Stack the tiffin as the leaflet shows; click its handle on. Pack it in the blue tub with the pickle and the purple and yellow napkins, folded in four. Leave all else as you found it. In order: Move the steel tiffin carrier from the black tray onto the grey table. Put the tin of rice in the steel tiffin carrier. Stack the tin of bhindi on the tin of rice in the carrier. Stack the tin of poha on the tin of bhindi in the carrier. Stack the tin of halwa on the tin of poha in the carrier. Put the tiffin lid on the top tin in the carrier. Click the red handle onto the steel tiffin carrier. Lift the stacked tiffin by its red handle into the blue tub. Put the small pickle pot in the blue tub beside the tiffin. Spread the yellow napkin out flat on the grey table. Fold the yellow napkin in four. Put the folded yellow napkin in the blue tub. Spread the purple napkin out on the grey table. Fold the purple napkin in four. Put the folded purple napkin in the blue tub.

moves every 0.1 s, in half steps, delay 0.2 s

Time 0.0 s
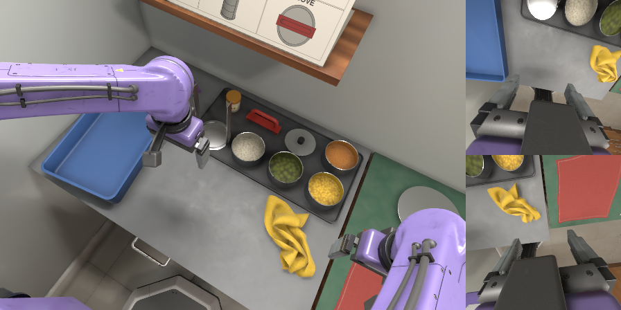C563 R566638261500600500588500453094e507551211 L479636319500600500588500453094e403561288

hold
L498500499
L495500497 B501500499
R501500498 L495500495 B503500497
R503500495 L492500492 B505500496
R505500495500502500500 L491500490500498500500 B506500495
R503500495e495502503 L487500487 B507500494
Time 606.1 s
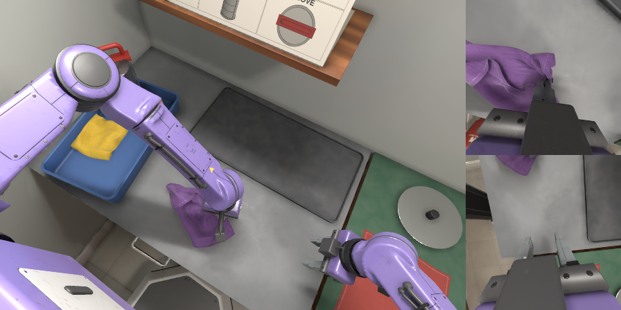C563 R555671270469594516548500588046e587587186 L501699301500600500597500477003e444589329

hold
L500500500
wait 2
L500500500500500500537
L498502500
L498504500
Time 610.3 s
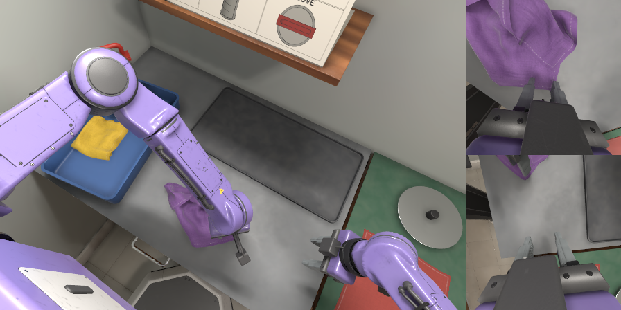C563 R555671271469594516548500588046e587587186 L505696287500600500599500517035e453586324

hold
hold
hold
hold
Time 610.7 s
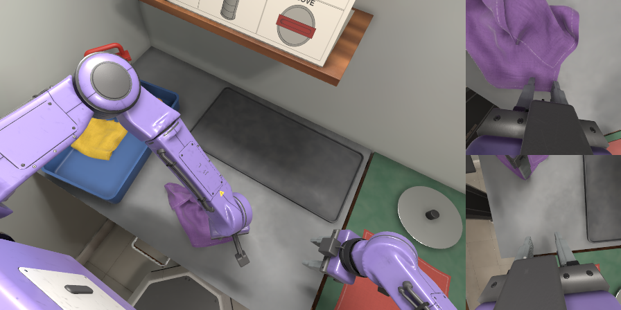C563 R555671271469594516548500588046e587587186 L505698287500600500599500516035e454587323

L500502500
L500504500
L500506500
L500506500
L500506500
L500506500500500500493
L500506500
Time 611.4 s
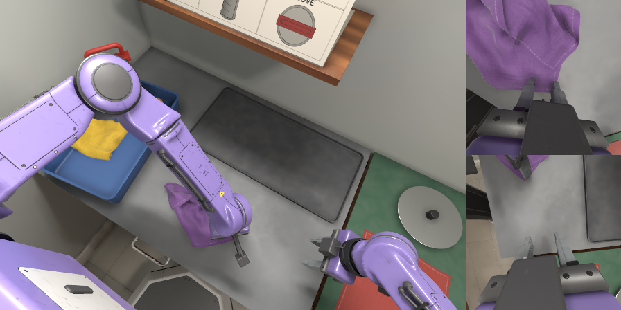C563 R555671271469594516548500588046e587587186 L506698287500600500599500516035e454588323

L502506501
L502506501500500500495
L504506501
L504504501500500500494
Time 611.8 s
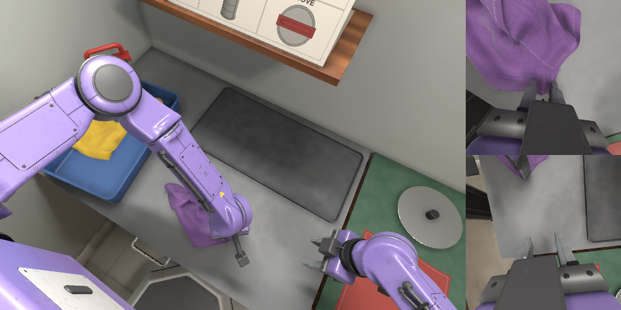C563 R555671271469594516548500588046e587586186 L506699287500600500599500516028e454588323

hold
L502506501500500500495
L504506501
L504504501500500500496
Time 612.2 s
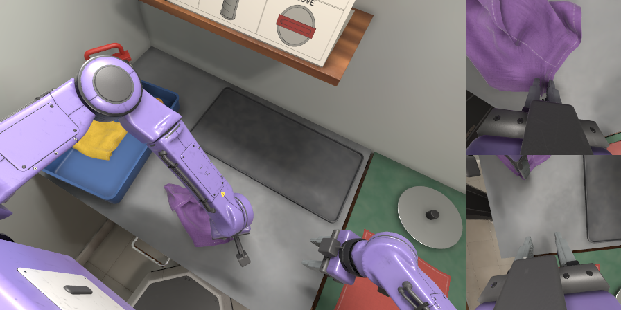C563 R555671270469594516548500588046e587587186 L506699287500600500599500516017e454588323

hold
L504504501500500500497
hold
L504506501
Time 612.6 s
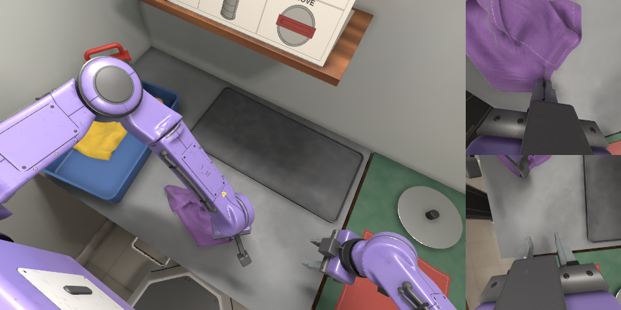C563 R555671270469594516548500588046e587587186 L507699287500600500599500516006e455588323

hold
L504504501500502500497
hold
hold
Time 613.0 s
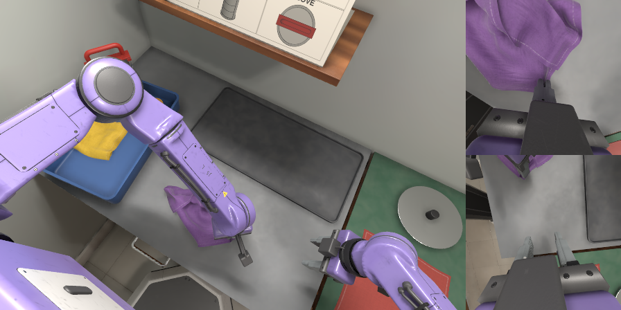C563 R554671270469594516548500588046e587586186 L507699287500600500599500516002e455588322

hold
hold
R500500500500500500514 L500498502
L499488502500504500500
R499498502500500502500 L495472505500508500500
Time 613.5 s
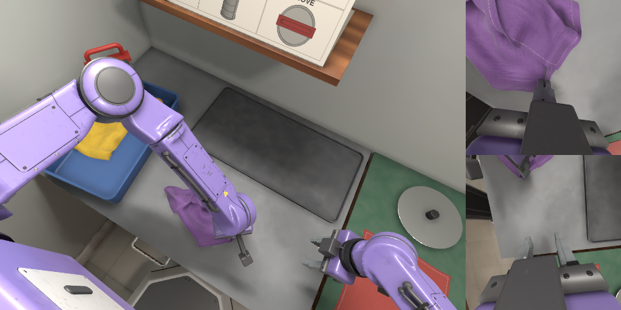C563 R555671270469594516548500588046e587587186 L508699287500600500599500515002e455588322

R499496502503500503500 L493454506500512500500
R497494503503500505500 L492444508500516500500e480460513
R496496501503500505500 L492438508500516502500e477462516
R496496501503498505500 L490436509500518502500
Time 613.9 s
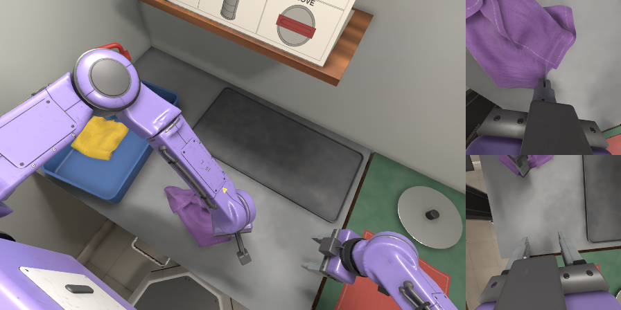C563 R555671271468593517548500588060e587587186 L507694288501600500599499511002e454585323

R497496503 L490436509500518502500
R497496503503498505500 L488436511500520500500
R495494503504500507500 L488434511502524500500
R493492504504500509500 L483432514504532499500e464456513
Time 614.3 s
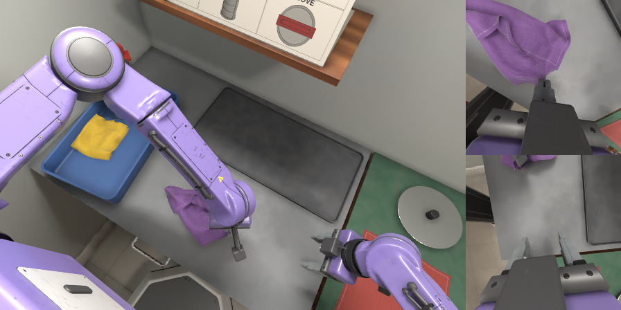C563 R554670271466592518547500588060e587586185 L506685289500600500600500502002e450578326

R489492505507500511500 L481428515504538499500e462458511
R487490507507500513500 L477426516506542499500e454460513
R485488508508500515500 L477424518506546499500e451458512
R485488508508500515500 L477424518506546499500e449458510
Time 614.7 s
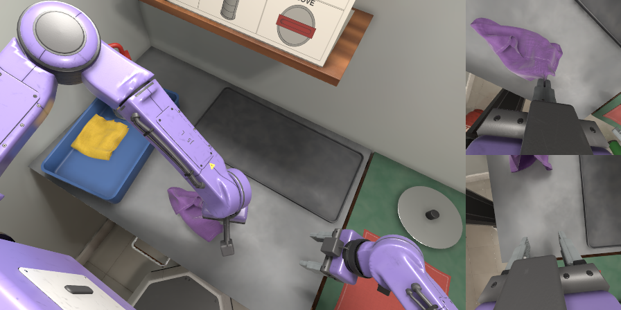C563 R553669272461590521547500588060e586587184 L503672292501600502598499483002e444571328

R485488508508500515500 L478424520506548499500e447460509
R485490508508500515500 L478424520508548498500e446462507
R483490508508500515500 L476424520508548498500e440468508
R483490508508500515500 L477426518508546498500
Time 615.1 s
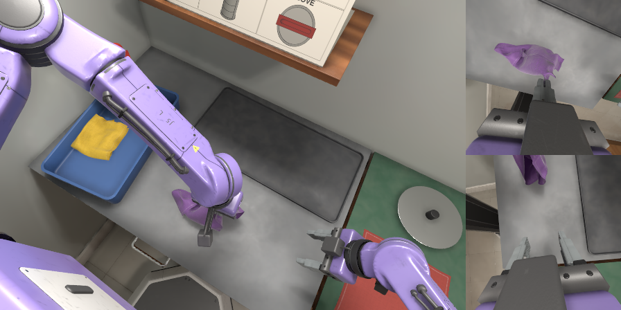C563 R550667273454585525547500588060e586588183 L499659295504600505590499457002e436564330

R482488510508500515500 L477428518506546499500
R480486511508500515500 L481430517505546497500
R476486512508500515500 L483432516505548495500
R474486512508500515500 L487434515504546493500e435492505
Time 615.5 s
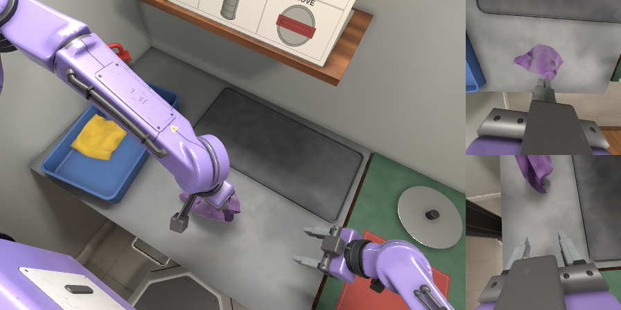C563 R548665275447580528547500588060e586588183 L495647298507599508576500434002e426558331

R473486515510500514500 L487436515504546493500e435500505
R471486515508500515500 L487436513504546493500
R471486515508502515500 L487436513504546493500
R471484515508500515500 L487436513504548493500
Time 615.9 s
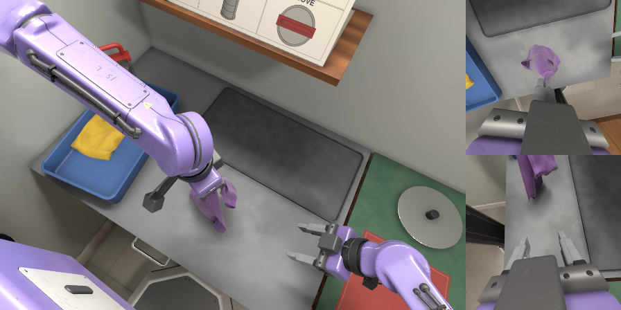C563 R543663277440574531547500588060e586589183 L493636301513599507555499417002e415556331

R473484515508500515500 L489436513504548493500
R473484515510500516500 L488438511504548491500
R473486515508500515500 L488438511504546491500e448514496
R471486515508500515500 L490440511502546491500e452516497
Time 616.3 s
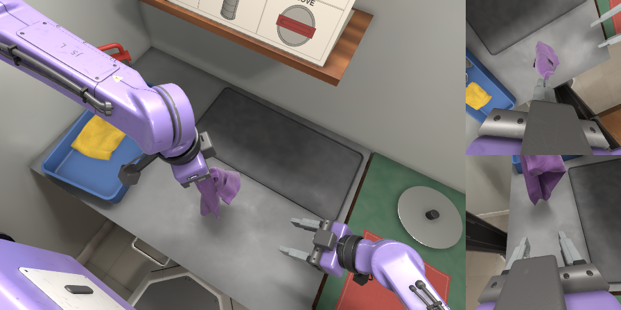C563 R539661279435567535547500588060e586590184 L491625303520598505531499405002e405556331

R471484517508500515500 L492440510502546491500e458518498
R471486515508500515500 L494444510500546492500
R473486515507500513500 L496444507500546492500
R473486515507500513500 L497446505498548492500
